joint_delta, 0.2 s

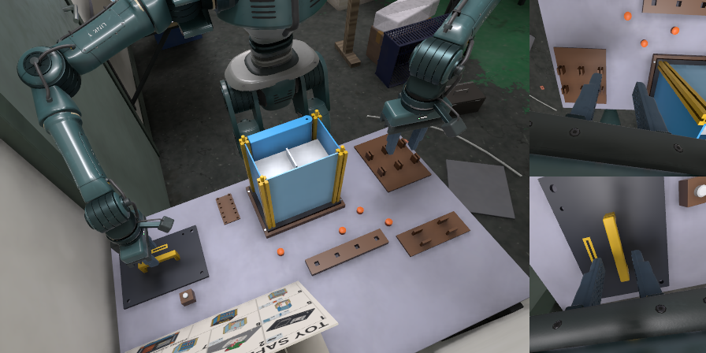R joints 66 74 -93 83 -94 63 -79, 411 -496 76, 0 0 -100, 100 -3 0, 35. L joints 105 27 -116 96 103 -71 53, 468 109 230, 0 0 -100, -18 -98 0, 40. Torso joints 471. Base. Camera 797 -276 768, -57 13 -81, 35 93 -10

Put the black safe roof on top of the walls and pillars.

R493496498494500492492500 L496499497497495504508500 B500500500
